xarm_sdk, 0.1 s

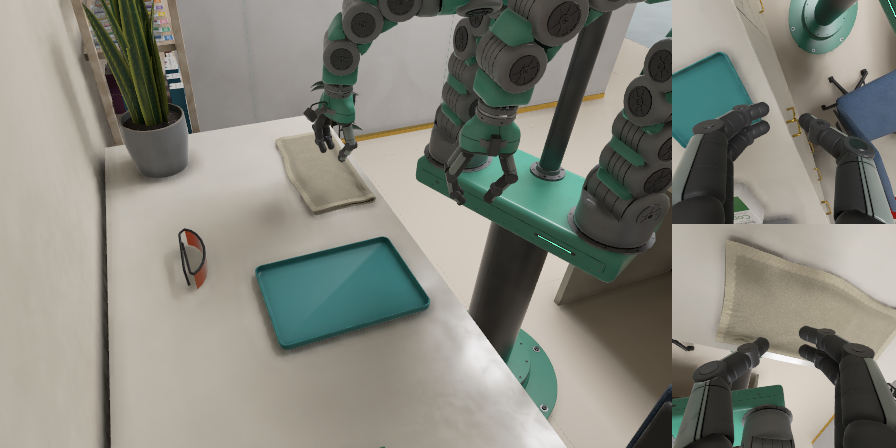R 444 -292 96, -2 -10 -100, -3 -99 10, 32, tips 0 -25 145, 12 24 147, -12 24 147. L 460 83 181, 2 -3 -100, -69 73 -3, 32, tips 0 25 145, 12 -24 146, -12 -24 147. Camera 1120 437 692, -53 -57 -63, -73 68 0
right.set_servo_cartesian([444.5, -291.7, 96.1, 174.5, 0.9, -1.7])
right.set_gripper_position(219)
right.move_thumb(0.0, -25.3, 145.2)
right.move_index(11.5, 24.5, 146.8)
right.move_middle(-11.5, 24.2, 146.6)
left.set_servo_cartesian([460.1, 82.7, 180.9, -178.3, -0.2, -136.7])
left.set_gripper_position(215)
left.move_thumb(0.0, 25.1, 145.5)
left.move_index(11.5, -24.1, 146.1)
left.move_middle(-11.5, -23.7, 146.6)

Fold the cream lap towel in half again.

right.set_servo_cartesian([467.8, -257.9, 91.1, 172.8, 0.2, -15.2])
right.set_gripper_position(221)
right.move_thumb(0.0, -25.0, 145.2)
right.move_index(11.5, 24.4, 146.8)
right.move_middle(-11.5, 25.0, 146.7)
left.set_servo_cartesian([463.3, 128.9, 188.9, -178.8, 0.2, -142.7])
left.set_gripper_position(217)
left.move_thumb(0.0, 25.1, 145.0)
left.move_index(11.5, -24.4, 146.2)
left.move_middle(-11.5, -24.5, 146.2)
